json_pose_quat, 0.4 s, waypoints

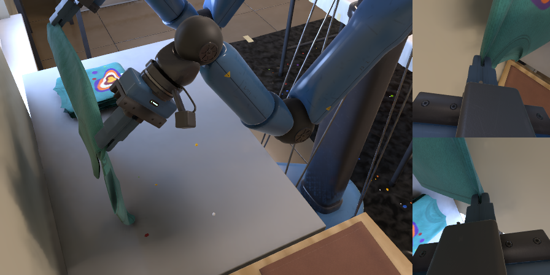R 681 -240 368, 77 0 -64, 64 0 77, 3. L 680 198 367, 77 0 -64, -64 0 -77, 4. Base. Camera 725 684 832, -30 -64 -71, -90 43 0
{"right": {"position": [0.681, -0.240, 0.368], "rotation": [0.301, 0.639, 0.641, 0.301], "gripper": 0.003}, "left": {"position": [0.680, 0.198, 0.367], "rotation": [0.303, -0.639, 0.640, -0.300], "gripper": 0.004}, "base": [0.000, 0.000, 0.000]}

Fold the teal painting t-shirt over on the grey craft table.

{"right": {"position": [0.693, -0.243, 0.390], "rotation": [0.327, 0.626, 0.629, 0.326]}, "left": {"position": [0.693, 0.194, 0.390], "rotation": [0.326, -0.628, 0.627, -0.326], "gripper": 0.000}}
